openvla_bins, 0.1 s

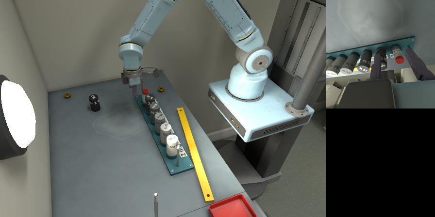R -116 -64 1000, -1 76 65, -35 -61 71, 50. Camera 736, 0 -76 -65

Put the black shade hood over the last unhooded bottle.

110 127 131 128 128 128 177
